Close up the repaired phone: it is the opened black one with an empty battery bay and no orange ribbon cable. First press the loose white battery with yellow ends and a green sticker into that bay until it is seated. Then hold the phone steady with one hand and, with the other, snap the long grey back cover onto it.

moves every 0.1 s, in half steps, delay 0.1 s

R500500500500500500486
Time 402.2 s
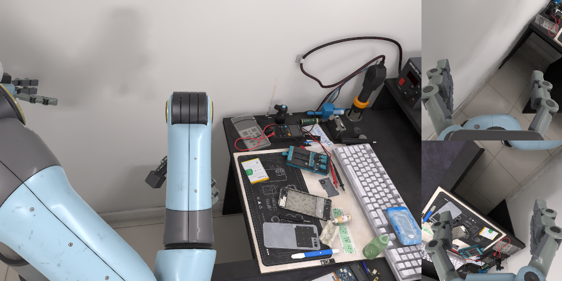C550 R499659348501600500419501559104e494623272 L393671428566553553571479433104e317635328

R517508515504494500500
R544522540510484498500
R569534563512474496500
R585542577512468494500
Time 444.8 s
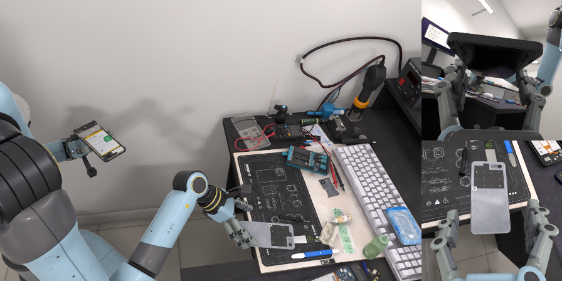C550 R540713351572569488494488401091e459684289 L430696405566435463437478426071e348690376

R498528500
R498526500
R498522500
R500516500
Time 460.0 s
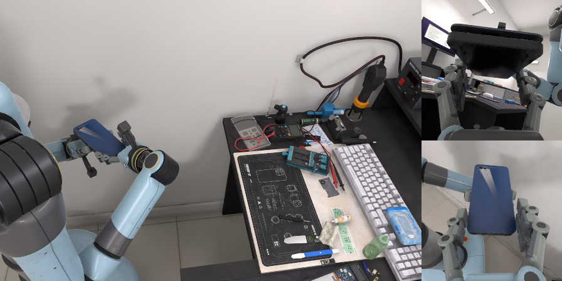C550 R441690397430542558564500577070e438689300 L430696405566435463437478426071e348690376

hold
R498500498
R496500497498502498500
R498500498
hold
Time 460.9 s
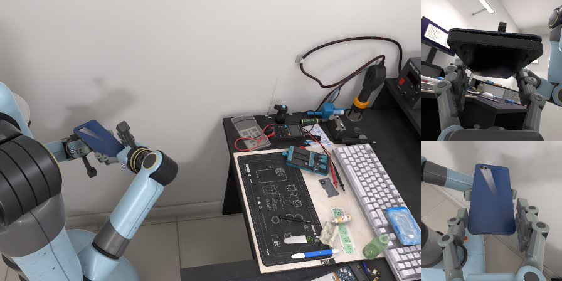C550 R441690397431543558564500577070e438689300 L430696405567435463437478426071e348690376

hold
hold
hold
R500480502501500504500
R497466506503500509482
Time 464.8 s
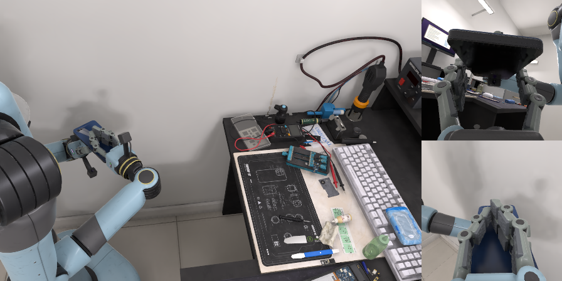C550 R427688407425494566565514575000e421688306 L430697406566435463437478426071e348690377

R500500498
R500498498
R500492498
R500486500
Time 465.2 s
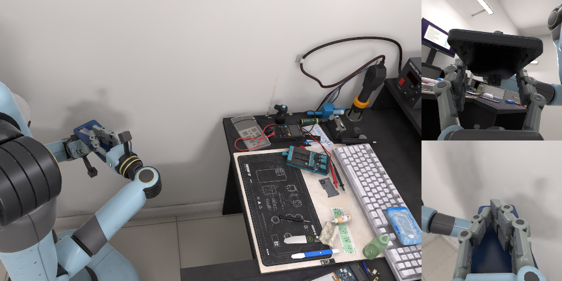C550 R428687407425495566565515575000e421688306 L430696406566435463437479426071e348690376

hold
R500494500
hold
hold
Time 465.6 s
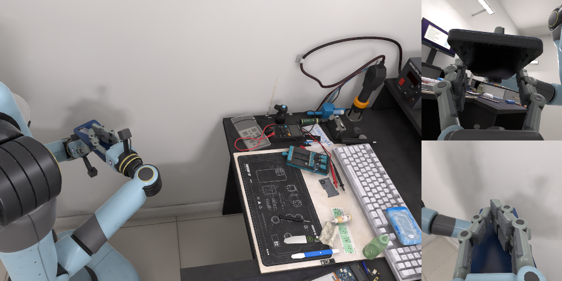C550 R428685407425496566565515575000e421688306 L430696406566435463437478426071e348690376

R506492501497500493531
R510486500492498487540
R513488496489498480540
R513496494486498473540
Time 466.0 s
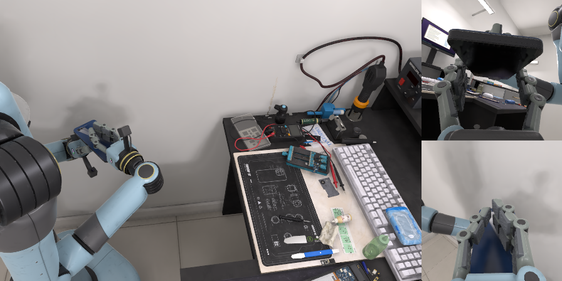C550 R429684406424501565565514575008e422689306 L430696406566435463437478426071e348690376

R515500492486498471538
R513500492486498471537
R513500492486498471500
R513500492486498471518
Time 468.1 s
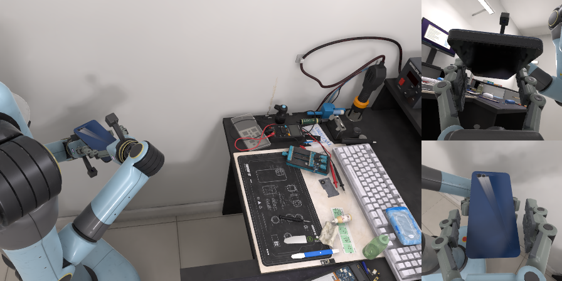C550 R434692402434548558567501575088e422689311 L430696406566435463437478426071e348690376

hold
R500500500500500500470
hold
hold
hold
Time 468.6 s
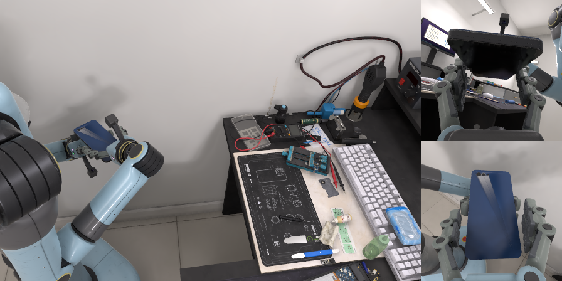C550 R434692402434548558567501574081e422689311 L430696406566435463437478426071e348690376

R498498498
hold
hold
hold
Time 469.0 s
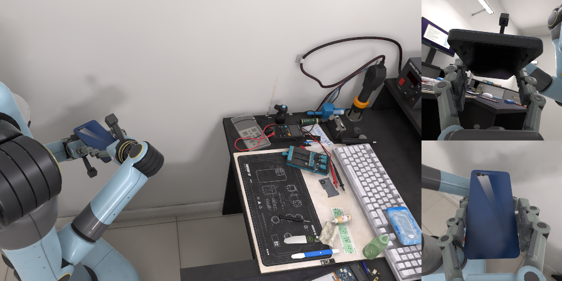C550 R434692402434548558567501574072e422689311 L430696405566435462436478426071e348690376

hold
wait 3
L500498500500498500527
hold
hold
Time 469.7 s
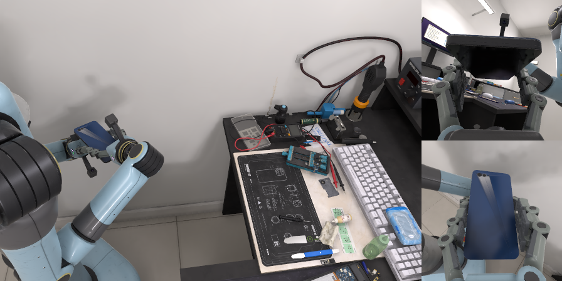C550 R434692402434548558567501575070e422689311 L430696405566435463437478426079e348690376

L500500500
hold
hold
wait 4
R511484498504500501500
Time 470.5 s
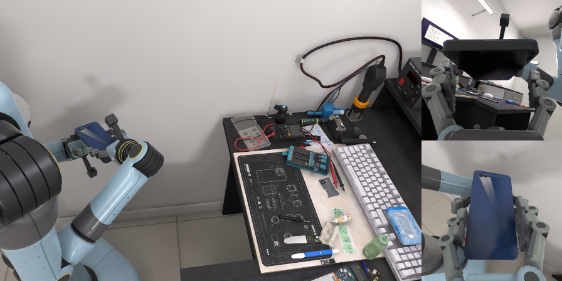C550 R434692402434548558567501574069e422689311 L430696405566435463437478426098e348690376

R529456495508502503500
R551452498517508509500
R567470509532518515500
R578488517539528520500
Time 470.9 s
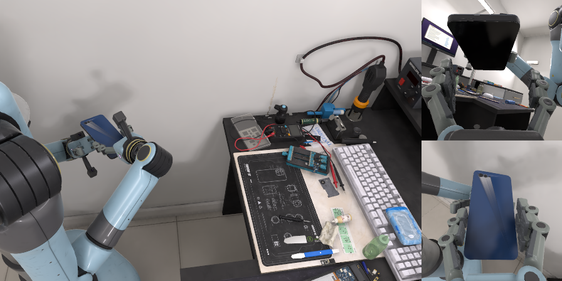C550 R441684402435540565569497572069e433690306 L430696405566435463437478426098e348690376

R589494516535538522500
R597500511527546521500
R602508506521550520500
R603514502518554515500
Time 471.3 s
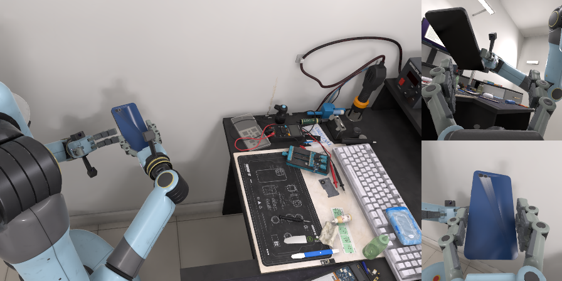C550 R461683405452513587587494549069e448686288 L430696405566435463437478426098e348690376

R601518504513558508500
R597518501508558501500
R596520495504558499500
R597522491504558499500
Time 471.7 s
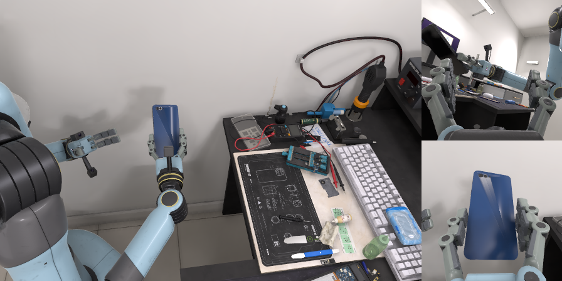C550 R482686405490503599599496511069e448683280 L430696405566435463437478426098e348690376

R597518491504558499500
R595518489502560498500
R592520484500560500500
R574518481500550500500
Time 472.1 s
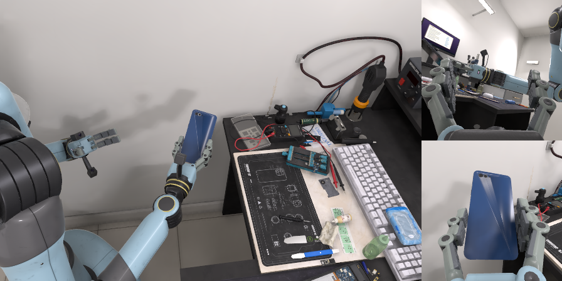C550 R503690403531500595595496469069e443683280 L430696405566435463437478426098e348690376

R551510486500534500500
R536506490500524500500
R530506493500520500500
R529504495498518500500
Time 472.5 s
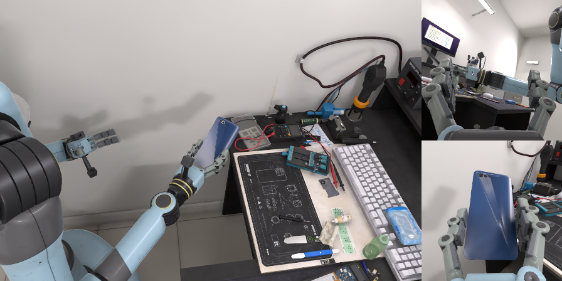C550 R514692401553500585585497447069e439685285 L430696405566435463437478426098e348690376

R529504495498518502500
R536506492498524502500
R555510484497538504500
R572514477497550504500
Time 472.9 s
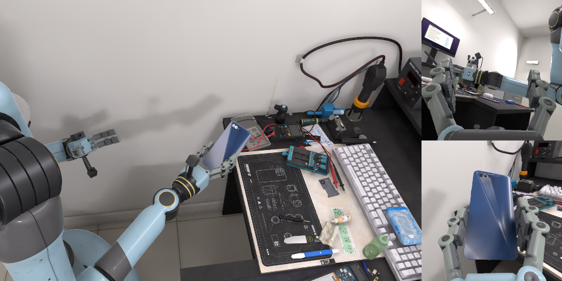C550 R520694399564501577577497437069e438687289 L430696405566435463437478426098e348690376

R583516473495554503500
R588516471493556505500
R586516471493556509500
R582516470492556511500
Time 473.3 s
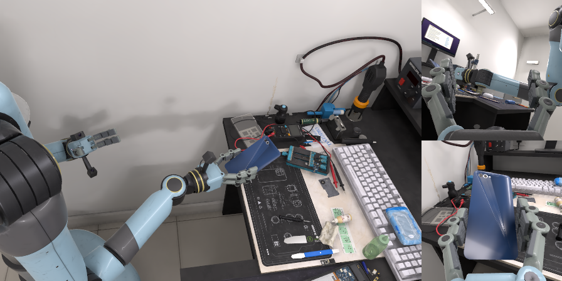C550 R540698393590506544544496410069e440689301 L430696405566435463437478426098e348690376

R584516469492554515500
R588516469491552519500
R588516469492550525500
R584514469491548529500
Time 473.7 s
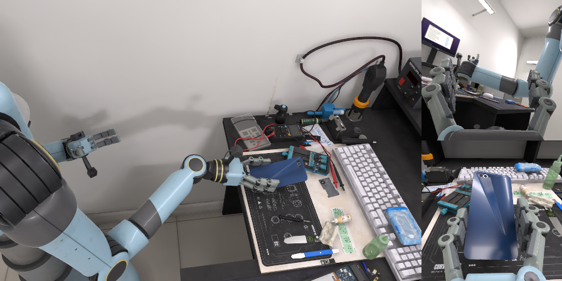C550 R556701387598518510511494401069e451689317 L430696405566435463437478426098e348690376

R582514470492544535500
R577514472496538538500
R563512474498530536500
R544512479500522528500
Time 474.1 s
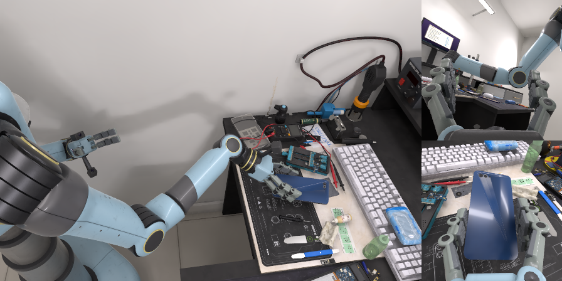C550 R575706380586544476479488403069e471682332 L430696406566435463437478426098e348690376

R522524487499514516500
R509536493
R500538498
R500526500
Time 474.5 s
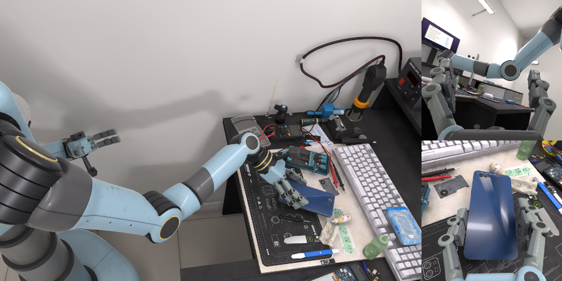C550 R580712377579553469472485405069e479676337 L430696405566435463437478426098e348690376

R498512500
hold
hold
hold
R500498500
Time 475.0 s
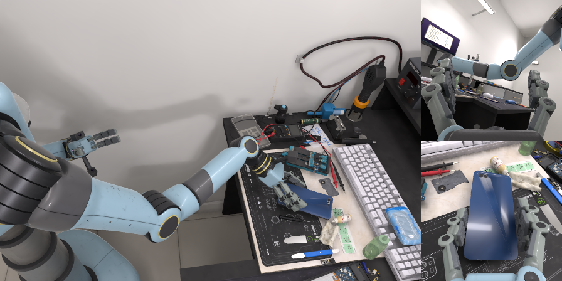C550 R580715377579553469473485405069e479676338 L430696405566435463437478426098e348690376

hold
R500500500498500500500
R500504502494498501500
R499506504492498501500
R499506506490498500500
R499506504
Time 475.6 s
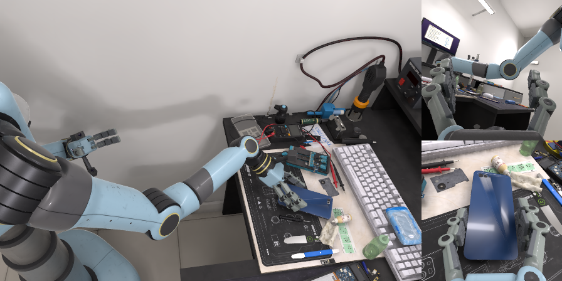C550 R580716378579552468473481405069e479676339 L430696405566435463437478426098e348690376

R500504502498500502500
R500502498
R500502498
R500504500
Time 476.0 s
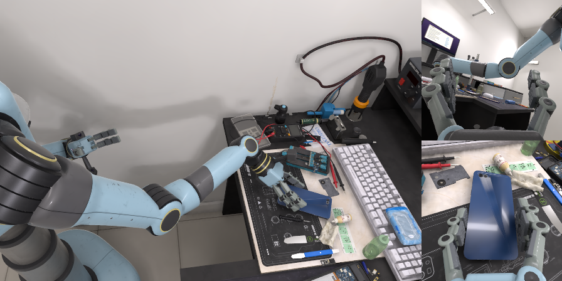C550 R580717378578552466474478406069e479675341 L430696405566435463437478426098e348690376

R500502500
R498502500
R498504500
R498504500
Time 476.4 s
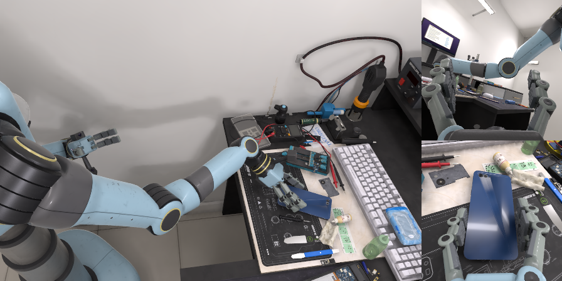C550 R580718378578552466474479406069e480675341 L430696405566435463437478426098e348690376

R500498500
hold
hold
hold
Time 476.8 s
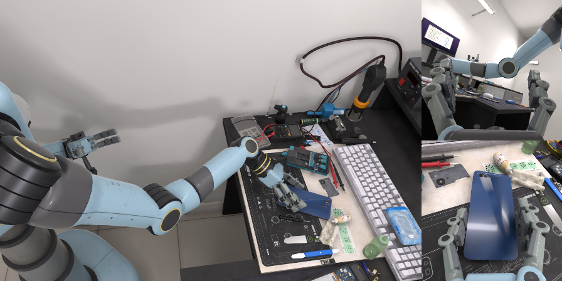C550 R580718378578552466474479406069e480675341 L430696405566435463437478426098e348690376

hold
hold
R498500500500500500510
R498500500498500500504
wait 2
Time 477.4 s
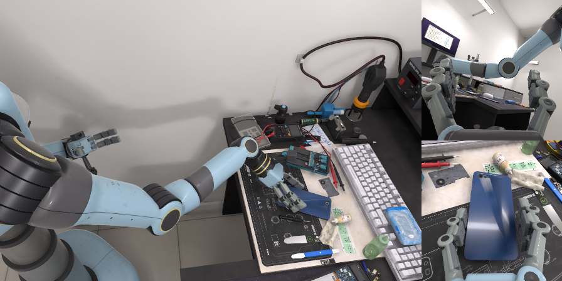C550 R580718378578552466474478406074e480675341 L430696405566435463437478426098e348690376

R500500500500500500509
hold
hold
hold
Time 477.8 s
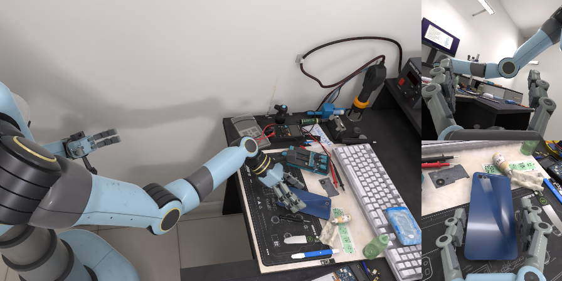C550 R580718378579551466473478406080e479675342 L430696405566435463437478426098e348690376

R500496500
R500484500
R500476500
R500482498
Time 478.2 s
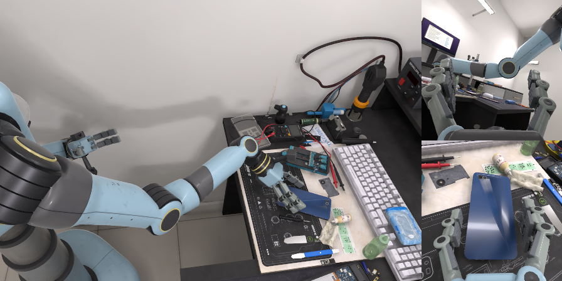C550 R580717378579552466474478406082e479675341 L430696405566435463437478426098e348690376

hold
hold
hold
R498474502503500496503
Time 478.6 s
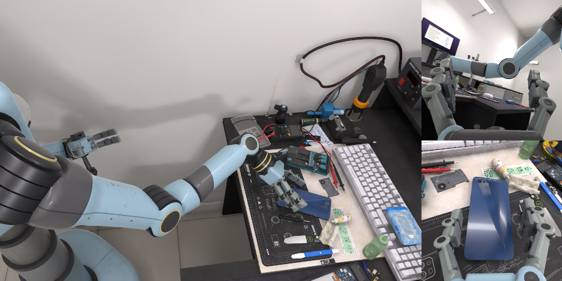C550 R580715378578552466474478406082e479675341 L430696405566435463437478426098e348690376

R495448503505500493506
R487436506506498489500
R478438509506498489500
R472446510506498491500
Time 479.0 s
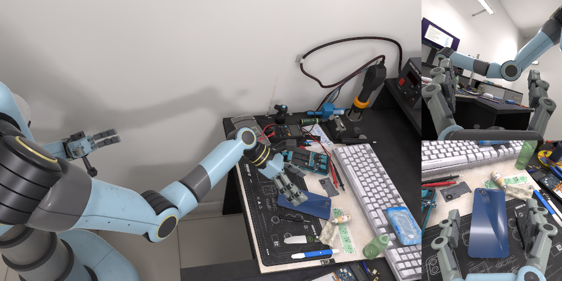C550 R578704379582548469474483405088e478677338 L430696405566435463437478426098e348690376

R474456508505498493500
R485476504
hold
R500500500
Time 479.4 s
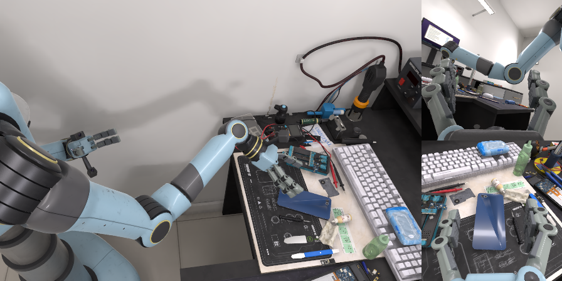C550 R574697381584546471474487404088e474679336 L430696405566435463437478426098e348690376

hold
hold
hold
hold
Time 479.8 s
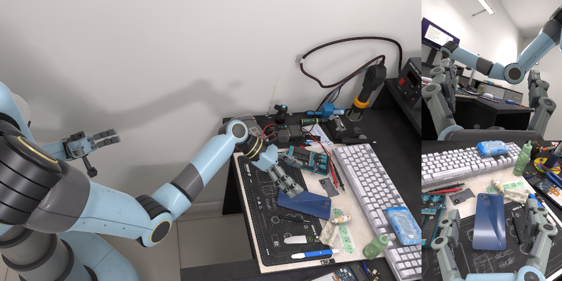C550 R574697381584546471474486404088e474679336 L430696405566435463437478426098e348690376

hold
hold
hold
hold
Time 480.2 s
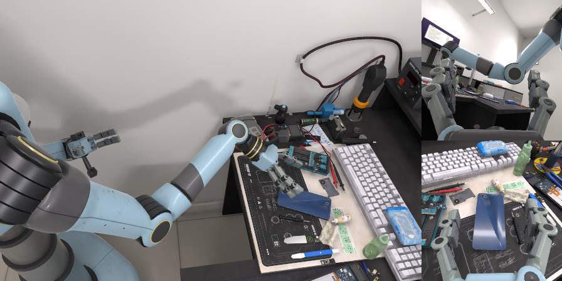C550 R574697381584546471474486404088e474679336 L430696405566435463437478426098e348690376

done
